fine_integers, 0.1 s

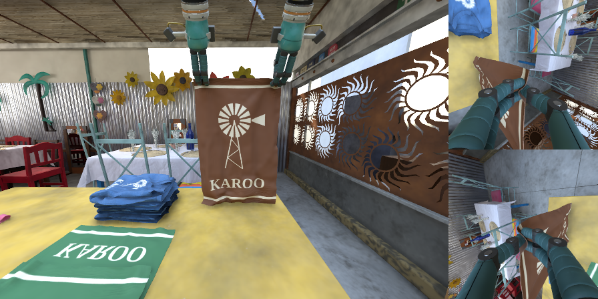R 697 -164 1228, 67 1 -74, -74 0 -67, 0, tips 0 -4 146, 12 5 147, -12 4 146. L 698 66 1232, 67 0 -75, 75 -1 67, 0, tips 0 3 145, 12 -5 147, -12 -5 148. Base. Head 0 10. Camera 201 0 1098, 98 0 -17, 0 -100 0
69722,-16378,122809,-17912,17866,-6810,0,0,-417,14583,1151,492,14746,-1151,406,14624,69803,6581,123190,18060,17933,6927,0,0,251,14546,1151,-519,14689,-1152,-502,14810,0,0,0,-2,1736

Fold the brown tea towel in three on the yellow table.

68420,-16350,121961,-18019,17830,-6715,0,0,2240,12890,1151,-1744,13507,-1152,-1479,13560,68459,6563,122271,18130,17988,6841,0,0,-2355,12849,1151,1542,13562,-1152,1858,13512,1,11,0,-2,1744
